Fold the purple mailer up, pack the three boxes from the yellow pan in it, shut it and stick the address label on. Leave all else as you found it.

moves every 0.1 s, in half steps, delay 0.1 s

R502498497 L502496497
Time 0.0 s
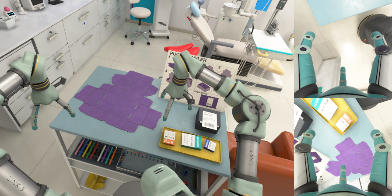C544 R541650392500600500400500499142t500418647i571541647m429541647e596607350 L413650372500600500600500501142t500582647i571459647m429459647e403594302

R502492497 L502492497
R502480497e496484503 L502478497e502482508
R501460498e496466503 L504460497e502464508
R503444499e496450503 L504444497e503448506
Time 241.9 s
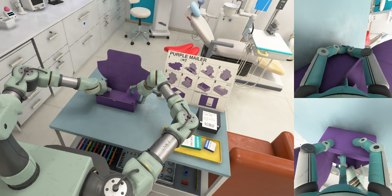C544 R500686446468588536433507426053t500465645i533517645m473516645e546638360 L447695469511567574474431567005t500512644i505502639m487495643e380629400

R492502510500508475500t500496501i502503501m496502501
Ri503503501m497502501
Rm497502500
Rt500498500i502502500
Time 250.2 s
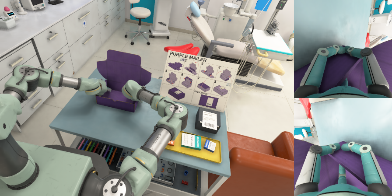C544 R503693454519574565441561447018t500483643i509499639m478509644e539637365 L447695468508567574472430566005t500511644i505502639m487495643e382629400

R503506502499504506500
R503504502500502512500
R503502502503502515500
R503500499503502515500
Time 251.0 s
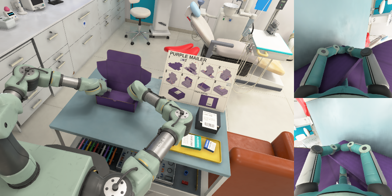C544 R503693455507574567431552450014t500486642i508497637m481512645e544641362 L447695468508567574472430566005t500511644i505502639m487495643e381628400

hold
hold
R501500498502500508500
R501500498504500518500
R501500498506500526500
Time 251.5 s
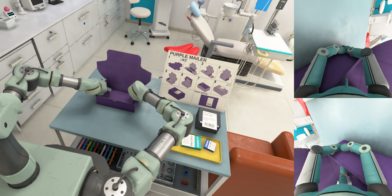C544 R503693455503573568428549451014t500487642i508497637m481513645e545643360 L447695468509567574472430566005t500511644i505502639m487495643e381628400

R501500498505500528500t500515491i485501492m531477476
R501500498507500529500
R501500498506500526500t500514492i485503493m530476476
R501498498505500519500
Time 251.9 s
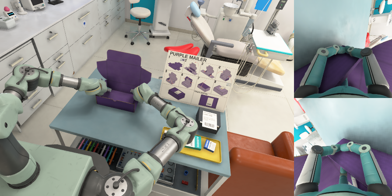C544 R503693455491570570420537452013t500488641i508496636m483513646e549648356 L447695468509567574472430566005t500511644i505502639m487495643e381628400

Rm529475475
Ri485504494m529474474
Rt500512493i485505494
hold
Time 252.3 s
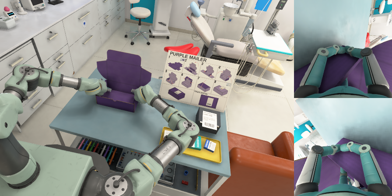C544 R503693455488569571419535453012t500488641i508496636m483513646e550649355 L447695468509567574472430566005t500511644i505502639m487495643e381628400

hold
Ri485506494m529473473
Rt500506497i493501498m517486490
Rt500499500i499500500m501500500
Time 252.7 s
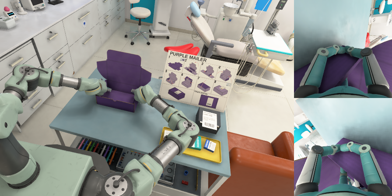C544 R503693455488569571419535453012t500488641i508496636m483513646e550649355 L447695468509567574472430566005t500511644i505502639m487495643e381628400

Rt500499500i501501500m498501500
R498498499t500498500i502501500m497501500
Rt500497500i504502500m497501499
Rt500497500
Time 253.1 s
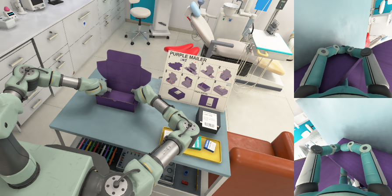C544 R504693455488569571419535453018t500485642i510497637m480515646e550649355 L447695468508567574472430566005t500511644i505502639m487495643e381628400

hold
hold
hold
hold
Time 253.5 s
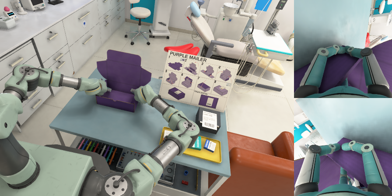C544 R503693455488569571419535453022t500483642i512499637m477517646e550649355 L447695468508567574472430566005t500511644i505502639m487495643e381628400

Rm502498499
R497500501m503498499
R496500500499500497500
R496500500497500494500m503498499
R495500502493498487500e486478517
R495500502487498479500
R495498502484498471500m503499499
